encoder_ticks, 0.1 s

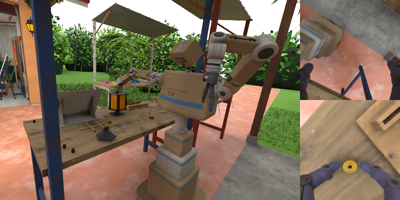R joints 16 98 -80 54 -34 39 -66, 65 -774 19, -1 0 -100, -70 71 0, 34, tips 0 -26 146, 0 25 147. L joints 156 34 -121 111 -84 51 9, 315 283 359, 0 0 -100, 82 57 0, 126, tips 0 75 146, 0 -74 147. Torso joints 493. Base. Camera 978 525 515, -72 -65 -24, -69 72 9
2234,3163,1139,2662,1664,2494,1295,34,0,-26,146,0,25,147,3825,2439,668,3308,1092,2625,2151,126,0,75,146,0,-74,147,493,0,0,2048

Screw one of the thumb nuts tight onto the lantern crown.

2236,3163,1135,2663,1669,2493,1297,35,0,-26,146,0,25,147,3825,2439,668,3309,1092,2625,2152,126,0,75,146,0,-74,147,493,0,0,2048
